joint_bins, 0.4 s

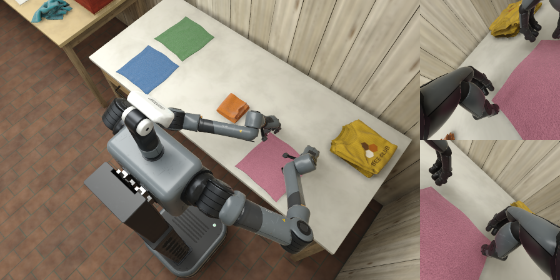R joints 24 67 -58 97 29 -33 55, 577 -326 858, 1 1 -100, 100 9 1, 32, tips 17 22 123, 26 71 125, 6 71 125, -15 71 121. L joints 38 2 -57 65 6 -57 48, 592 -119 855, -1 1 -100, -94 35 1, 32, tips 17 -22 124, 26 -72 125, 6 -71 125, -15 -71 121. Torso joints 762. Base. Camera -95 -410 2230, 30 32 -90, 66 -75 -4

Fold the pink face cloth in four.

125 122 129 120 122 130 131 83 128 127 128 128 129 128 128 128 128 128 128 128 133 114 120 103 111 126 167 84 128 128 128 128 129 128 128 128 128 128 128 128 128 128 128 128
